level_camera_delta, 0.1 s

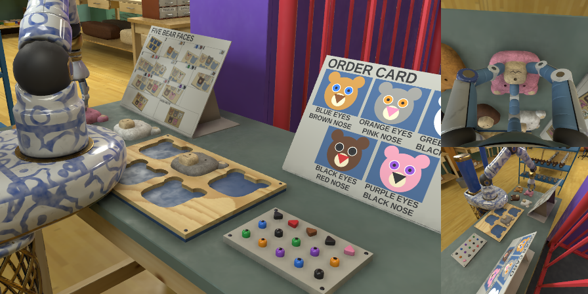R -456 444 1412, 1 100 0, 96 -1 28, 37, tips 0 -26 146, 25 15 146, -21 12 146. Base. Camera 488, 0 38 92, 100 0 0

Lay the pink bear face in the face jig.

R500500500500500500485t500514495i482488492m516491493
